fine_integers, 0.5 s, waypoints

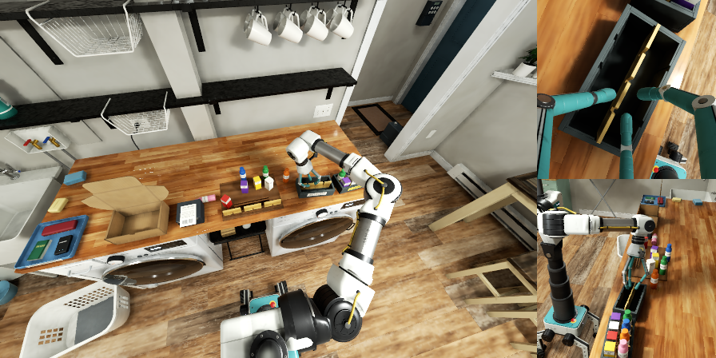R 589 -359 1114, -2 -40 -92, -100 8 -1, 31, tips 0 -22 199, 19 11 200, -19 10 200. Camera 59 -22 1935, 59 -10 -80, -18 -98 0
58940,-35866,111382,19130,-20696,4073,3056,0,-2186,19913,1887,1107,19968,-1856,1048,19950

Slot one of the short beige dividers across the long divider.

53628,-16504,113063,20997,-20568,2730,3052,0,-2193,19909,1901,1072,19963,-1907,1068,19947
